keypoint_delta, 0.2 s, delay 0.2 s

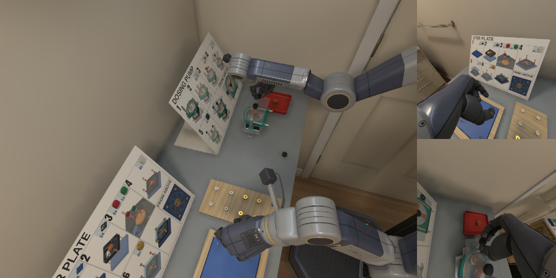R 136 702 714, 1 100 1, 81 -1 58, 12, tips 15 32 124, 24 60 125, 6 59 125, -10 43 56, -22 41 51. L -6 617 183, -22 88 42, 89 0 46, 15, tips 15 -26 124, 15 -68 125, 6 -43 74, -10 -40 66, -21 -39 59. Base. Camera 1635, -8 81 59, 100 9 0

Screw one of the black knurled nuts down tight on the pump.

R501500501504501486495501508t500497500i500503500m500503500r500500500l500500500 L500500500496500497504500501t500500500i500501500m500500500r500500500l500500500 B500500500
